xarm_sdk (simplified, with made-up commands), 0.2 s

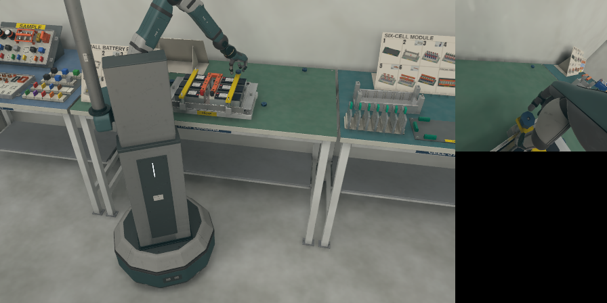R 277 -517 974, 20 2 -98, 9 -100 0, 34, tips 11 11 124, 16 75 126, 6 44 73. Base. Camera -1534 7 1947, 76 -19 -63, -26 -97 -1
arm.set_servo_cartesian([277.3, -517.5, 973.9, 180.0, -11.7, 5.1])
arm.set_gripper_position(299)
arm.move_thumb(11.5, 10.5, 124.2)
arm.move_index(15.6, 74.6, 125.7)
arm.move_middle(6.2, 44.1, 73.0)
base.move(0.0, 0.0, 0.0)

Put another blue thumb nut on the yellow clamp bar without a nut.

arm.set_servo_cartesian([277.4, -517.7, 974.1, 180.0, -11.8, 5.2])
arm.set_gripper_position(223)
arm.move_thumb(14.6, 18.7, 124.6)
arm.move_middle(6.2, 44.1, 73.8)
base.move(0.1, 0.0, 0.0)
